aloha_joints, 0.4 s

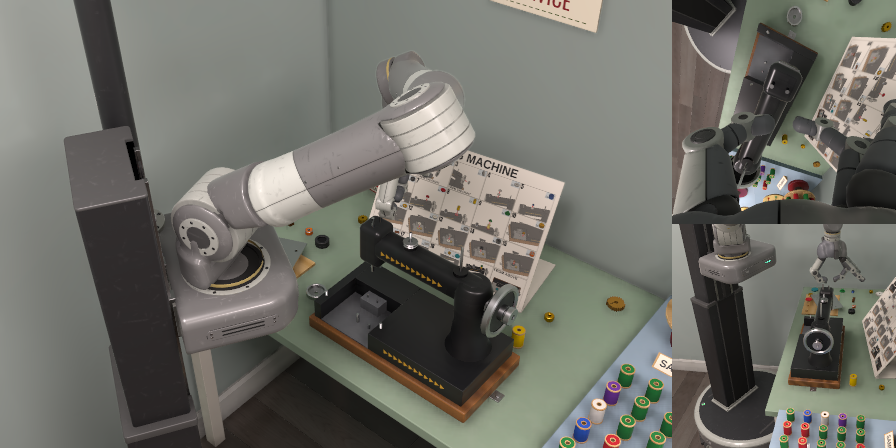R joints 43 56 86 127 -84 80 3, 428 168 313, -4 1 -100, 63 78 -1, 22, tips 0 -24 158, 30 125 156, 0 21 160, -30 122 160. Torso joints 863. Base. Camera -83 -1069 1321, 24 75 -62, 95 -32 -2
[0.742, 0.983, 1.503, 2.212, -1.466, 1.396, 0.057, 0.14, 0.000, -0.024, 0.158, 0.030, 0.125, 0.156, 0.000, 0.021, 0.160, -0.030, 0.122, 0.160, 0.863, 0.000, 0.000, 0.000]

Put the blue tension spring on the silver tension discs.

[0.498, 1.060, 1.441, 2.154, -1.483, 1.341, 0.460, 0.14, 0.000, -0.023, 0.157, 0.030, 0.125, 0.157, 0.000, 0.022, 0.160, -0.030, 0.126, 0.156, 0.863, 0.000, 0.000, 0.000]
